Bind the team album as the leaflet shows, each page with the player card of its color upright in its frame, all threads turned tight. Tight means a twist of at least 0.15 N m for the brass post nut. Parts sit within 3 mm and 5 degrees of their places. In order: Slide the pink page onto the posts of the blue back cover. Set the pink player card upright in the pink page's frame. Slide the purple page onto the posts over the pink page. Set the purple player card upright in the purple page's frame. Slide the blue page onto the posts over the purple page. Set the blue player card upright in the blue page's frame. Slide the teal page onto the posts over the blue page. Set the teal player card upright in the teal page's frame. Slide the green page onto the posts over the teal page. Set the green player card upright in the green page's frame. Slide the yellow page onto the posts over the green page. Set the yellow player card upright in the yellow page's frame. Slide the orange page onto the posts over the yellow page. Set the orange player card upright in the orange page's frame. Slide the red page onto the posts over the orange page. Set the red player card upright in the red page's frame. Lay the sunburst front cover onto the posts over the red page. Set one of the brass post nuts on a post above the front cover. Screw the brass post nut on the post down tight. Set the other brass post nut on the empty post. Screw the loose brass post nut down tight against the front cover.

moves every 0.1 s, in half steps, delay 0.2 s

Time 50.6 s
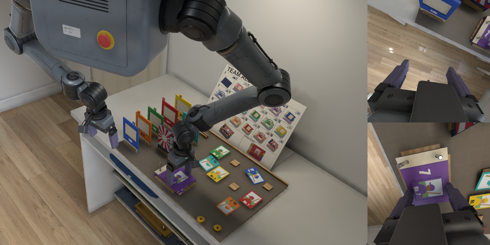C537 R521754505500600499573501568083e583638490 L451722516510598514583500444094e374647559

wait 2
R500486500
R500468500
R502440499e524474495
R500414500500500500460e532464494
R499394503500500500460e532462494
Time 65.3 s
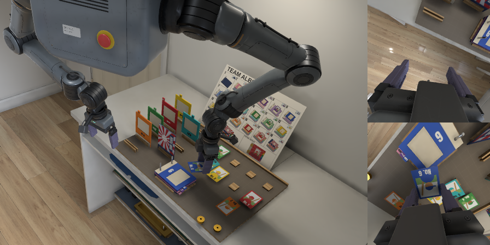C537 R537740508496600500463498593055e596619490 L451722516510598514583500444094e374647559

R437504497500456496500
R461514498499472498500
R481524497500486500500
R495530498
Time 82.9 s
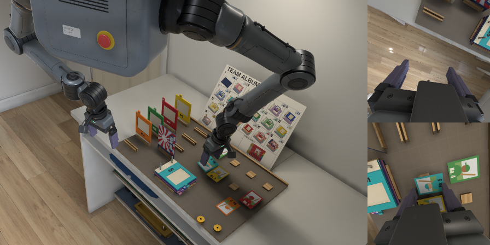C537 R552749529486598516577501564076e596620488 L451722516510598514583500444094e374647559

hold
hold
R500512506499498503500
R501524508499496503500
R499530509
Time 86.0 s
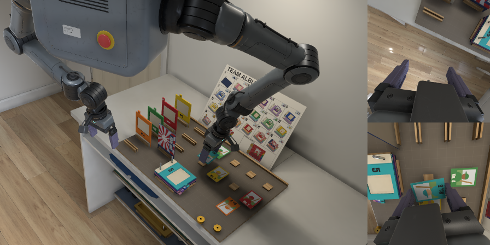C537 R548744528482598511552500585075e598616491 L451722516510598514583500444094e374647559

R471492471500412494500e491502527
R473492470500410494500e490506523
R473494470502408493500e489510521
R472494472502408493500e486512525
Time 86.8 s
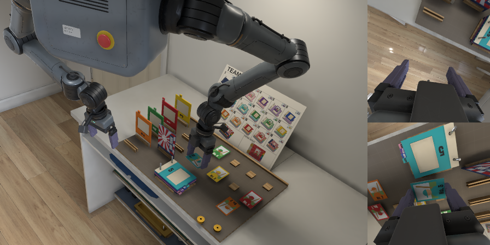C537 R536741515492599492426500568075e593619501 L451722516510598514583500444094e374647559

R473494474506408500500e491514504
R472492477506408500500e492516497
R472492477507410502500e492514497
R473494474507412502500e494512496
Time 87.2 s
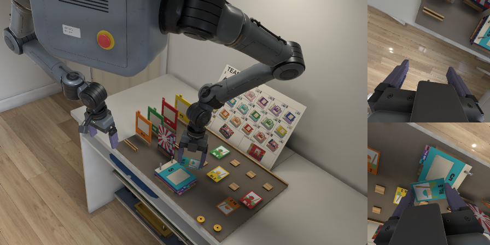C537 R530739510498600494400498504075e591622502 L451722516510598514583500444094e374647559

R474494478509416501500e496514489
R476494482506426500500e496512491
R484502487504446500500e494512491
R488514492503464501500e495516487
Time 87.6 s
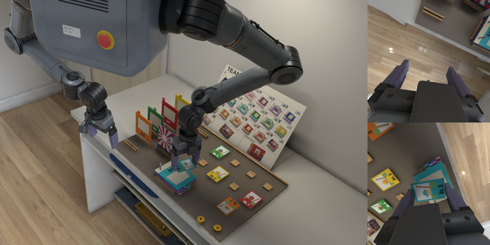C537 R524738505500600499417499444075e590625500 L451722516510598514583500444094e374647559

R496526495503482501500e492518490
R499530498e489514500
R500520500500500500500e492510501
hold
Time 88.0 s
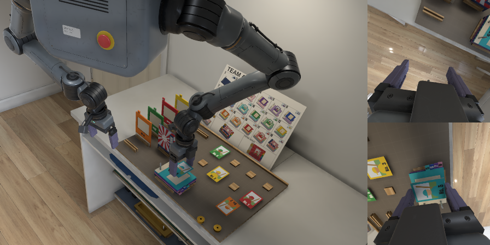C537 R523743504500600500428500431075e588628499 L451722516510598514583500444094e374647559

hold
hold
R495514509
R490528513502500499500
R491526510
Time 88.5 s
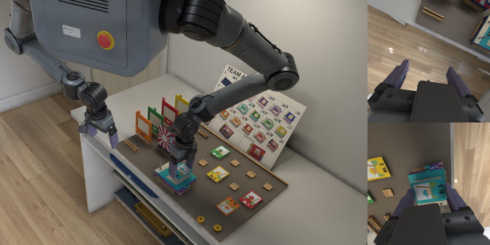C537 R523744504500600500428500431075e587630499 L451722516510598514583500444094e374647559

R496520506
R499516503
R500516500
R500512500
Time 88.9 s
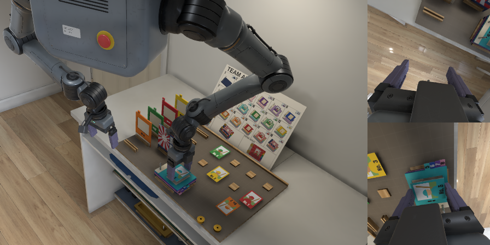C537 R521749506500600501428501431075e584633501 L451722516510598514583500444094e374647559

R500506500
hold
R500500500499500498500
hold
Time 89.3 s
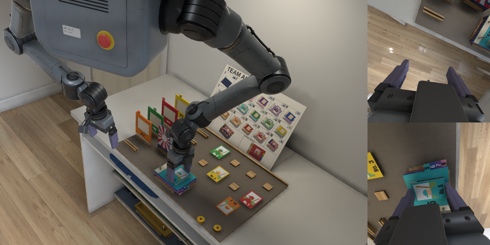C537 R521751506500600501428501431075e583633501 L451722516510598514583500444094e374647559

hold
R500500500500500500510
R500500500500500500508
hold
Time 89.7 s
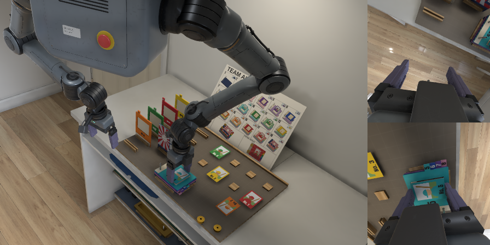C537 R521751506501600501428501431075e583634501 L451722516510598514583500444094e374647559

hold
hold
hold
hold
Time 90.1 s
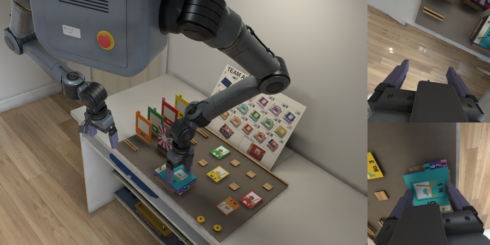C537 R521751506501600501428501431083e583634501 L451722516510598514583500444094e374647559

hold
R500486500
R500468500
R503440501
R502414499500500500460
R500394500500502500460
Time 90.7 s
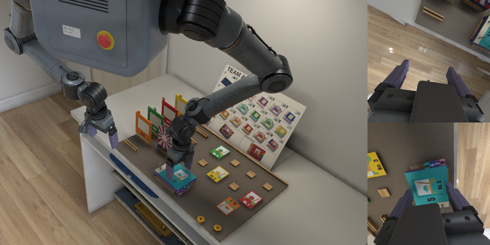C537 R521744506501600501428501431083e586630500 L451722516510598514583500444094e374647559

R500386504500506500460
R495400515498522501500e511470517
R491426527497542499460e496486534
R485458544496566500469e480502542
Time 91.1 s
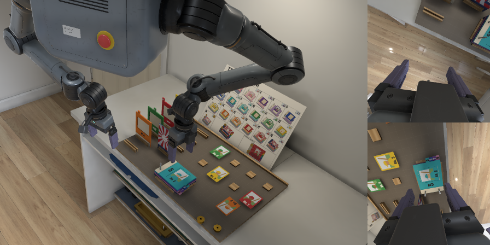C537 R521721507500600501422500437061e592622500 L451722516510598514583500444094e374647559

R480484557496586500500e472512543
R478498565494598500500e469514540
R474504566494604500500
R475506568494606500500e470508540
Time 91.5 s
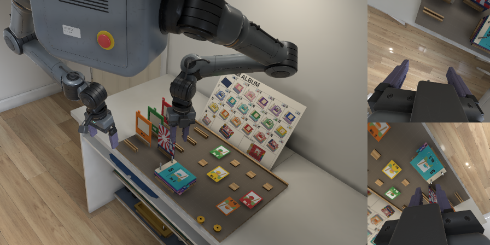C537 R517715519499600498400499493030e587623508 L451722516510598514583500444094e374647559

R475506568496606500500e473500541
R476504570496606501500e475506529
R473506569497606503500e478514515
R473506569499606503500
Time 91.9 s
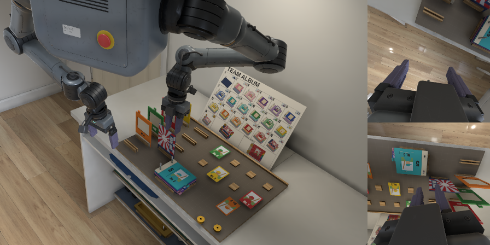C537 R511716534496600495426500567030e581625516 L451722516510598514583500444094e374647559

R475506572500606504500
R475506572500606504500 L500500500
R476506570501606504500
R475504568501602504500
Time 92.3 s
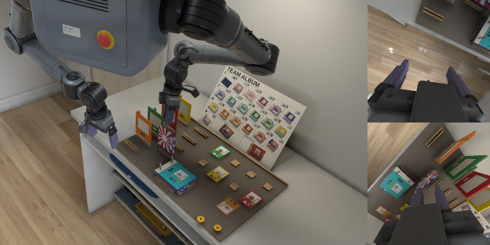C537 R505718550491600500498500600030e575630518 L451722516510598514583500444094e374647559

R480506564502594506500
R481516555505574507500
R482528542506552510500
R482540531513528516500
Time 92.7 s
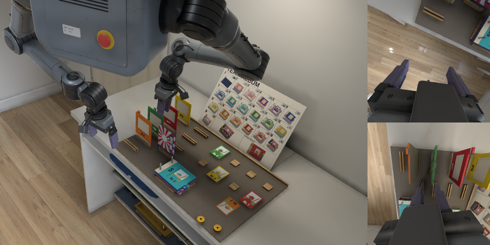C537 R500720564490599509563500578030e569636519 L451722516510598514583500444094e374647559

R483548522517510517500
R488540513516502513500
R493526509510500509500
R497512503506500504500
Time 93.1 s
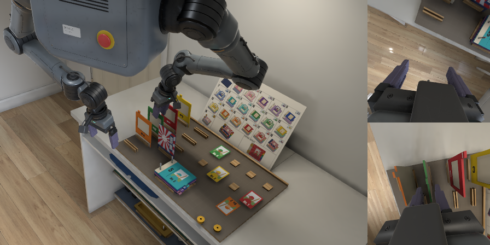C537 R497729569481596520573500569030e569640512 L451722516510598514583500444094e374647559

hold
hold
R500500500
R500500500501498502470
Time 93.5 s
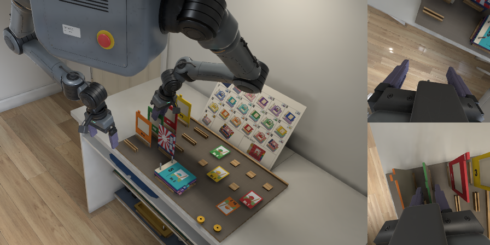C537 R496731570479595522573500568030e570641511 L451722516510598514583500444094e374647559

hold
R500500500500500500500
hold
hold
hold
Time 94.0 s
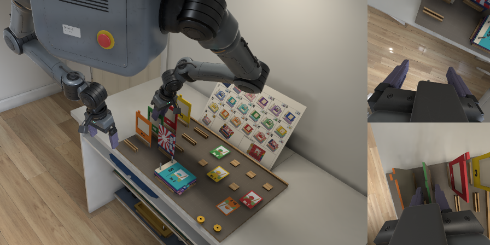C537 R496731570478595522573500569022e570641510 L451722516510598514583500444094e374647559

hold
hold
hold
hold
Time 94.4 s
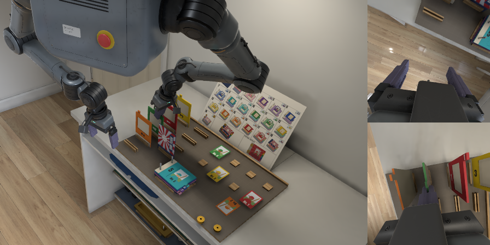C537 R497731570479595523573500569003e570641510 L451722516510598514583500444094e374647559

R499482498
R500458500
R500424500
R498396501
R501380502
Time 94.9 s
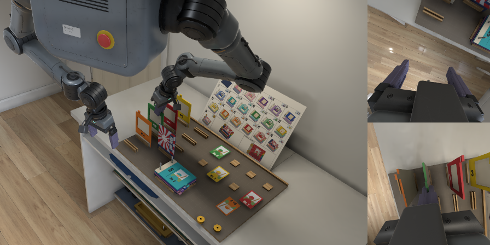C537 R496721569478595523573500569003e572638511 L451722516510598514583500444094e374647559

R503376501e517456538
R506388493499504503500e525446535
R511408485499508509500e533456508
R520448464498518522500
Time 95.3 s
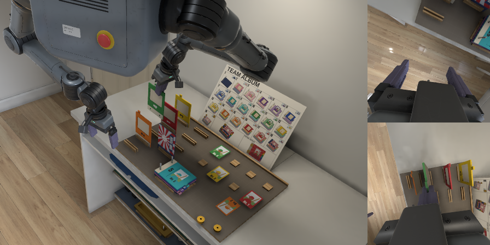C537 R497695569478595523573501568003e577629517 L451722516510598514583500444094e374647559

R529488443499530537500
R536516423500540549500
R543528412500546556500
R545534407503548557500
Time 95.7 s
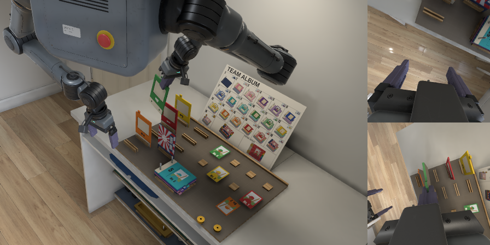C537 R502690557460587529583522551003e590628493 L451722516510598514583500444094e374647559

R546538404505550561500
R544540405505552561500
R544542403502554559500
R540542400502554559500
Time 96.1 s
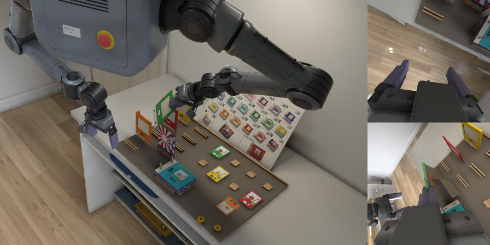C537 R512698537440563549578559520003e598615454 L451722516510598514583500444094e374647559

R537544397504552559500
R531544398504552559500e464536452
R526542402502550559500
R519542413501544551500
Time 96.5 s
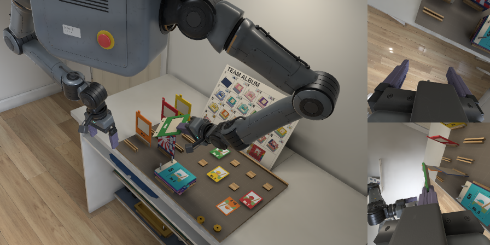C537 R520707515442535574547588495003e593616441 L451722516510598514583500444094e374647559

R513544428501536540500
R505558453500524528500
R501574476500514515500
R502582493500508506500
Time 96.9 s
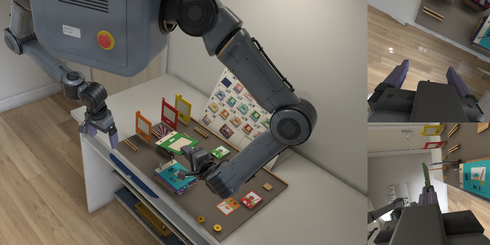C537 R523717499455518587515598487003e578629431 L451722516510598514583500444094e374647559

R499582498
R500564500
R501540502
R502520499
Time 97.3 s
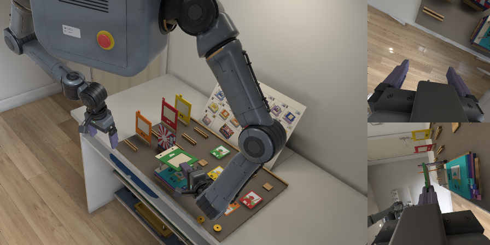C537 R523733498458516589512599488003e563642431 L451722516510598514583500444094e374647559

hold
hold
hold
R501506502
R501514504
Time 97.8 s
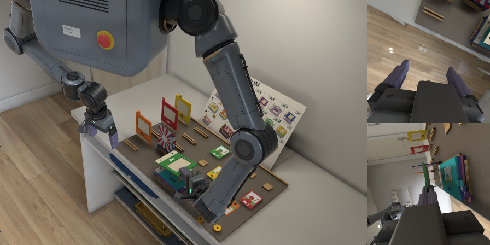C537 R523736498458517589512598487003e561644432 L451722516510598514583500444094e374647559

R500518504
R498516501
R499514498
R500510500
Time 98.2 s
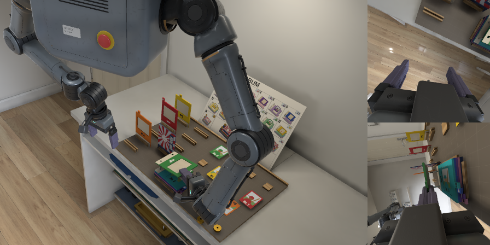C537 R523739499458517589512598487003e558647433 L451722516510598514583500444094e374647559

R500506500
R500502500
hold
hold
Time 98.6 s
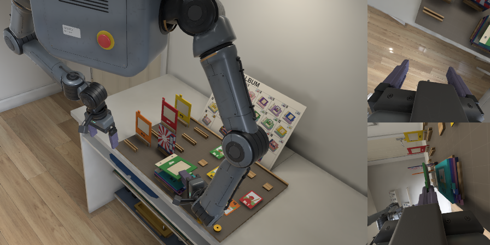C537 R523741499458517589512598487003e557648434 L451722516510598514583500444094e374647559

R500504500
R500510500499500498500
R500516500497500499500
R500520500497500499500
R500518500497500499500
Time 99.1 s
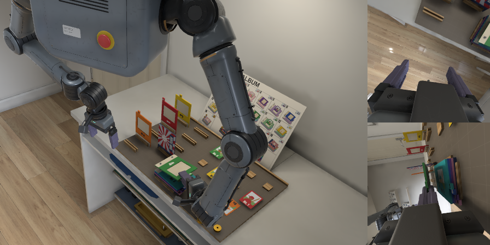C537 R523742499458517589513598487003e555649434 L451722516510598514583500444094e374647559

R499514498499500498519
R502506499499500498500
R500502500
hold
